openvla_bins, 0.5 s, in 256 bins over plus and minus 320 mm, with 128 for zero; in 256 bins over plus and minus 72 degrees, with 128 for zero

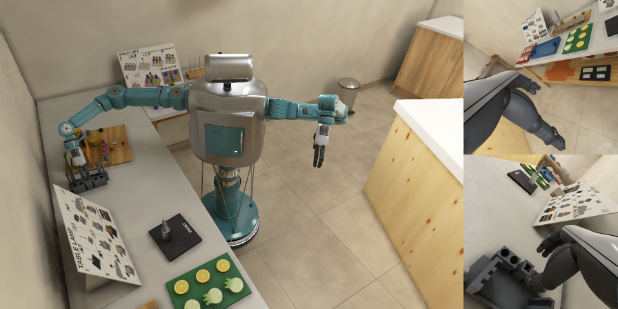R -697 89 1435, -3 76 65, 49 58 -65, 50, tips 15 14 124, 21 79 125, 4 80 125. L 355 4 1269, -3 75 66, 15 -65 75, 96, tips 15 12 123, 21 -106 124, 4 -106 125. Base. Camera 1129, 3 -75 -66

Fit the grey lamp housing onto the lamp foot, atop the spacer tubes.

128 134 133 128 128 128 104 128 130 128 128 125 128 128 125 128 128 128 128 128 128 128 255 128 128 128 128 128 128 128 128 128 128 128 128
